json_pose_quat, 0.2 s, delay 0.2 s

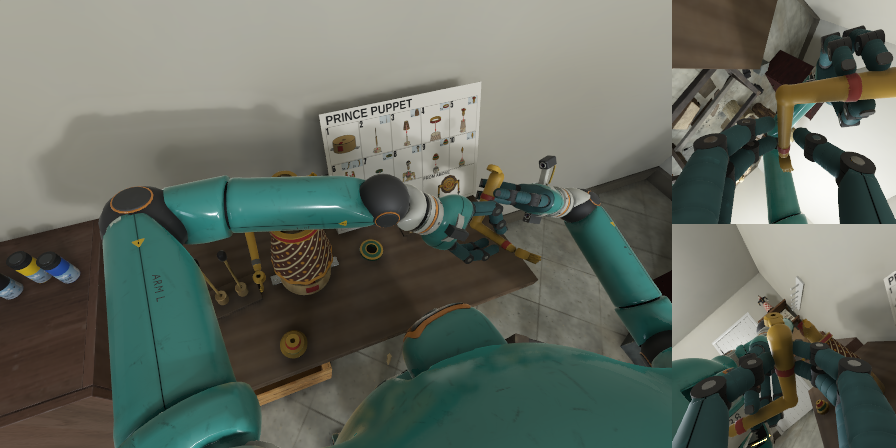R 396 -183 280, 3 94 34, 77 19 -60, 16, tips 0 -17 145, 12 15 146, -12 16 146. L 322 -157 253, -9 -87 -49, 38 -48 79, 17, tips 0 18 146, 12 -17 146, -12 -15 147. Base. Camera 87 169 709, 55 -13 -82, -18 -98 3
{"right": {"position": [0.396, -0.183, 0.280], "rotation": [0.736, -0.525, -0.235, -0.357], "gripper": 0.016, "thumb": [0.000, -0.017, 0.145], "index": [0.012, 0.015, 0.146], "middle": [-0.012, 0.016, 0.146]}, "left": {"position": [0.322, -0.157, 0.253], "rotation": [0.488, 0.849, 0.147, -0.139], "gripper": 0.017, "thumb": [0.000, 0.018, 0.146], "index": [0.012, -0.017, 0.146], "middle": [-0.012, -0.015, 0.147]}, "base": [0.000, 0.000, 0.000]}

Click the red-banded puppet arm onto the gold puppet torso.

{"right": {"gripper": 0.001, "thumb": [0.000, 0.000, 0.138], "index": [0.012, 0.001, 0.140], "middle": [-0.012, 0.002, 0.140]}, "left": {"position": [0.322, -0.156, 0.254], "gripper": 0.031, "thumb": [0.000, 0.025, 0.145], "index": [0.012, -0.023, 0.146], "middle": [-0.012, -0.024, 0.146]}}
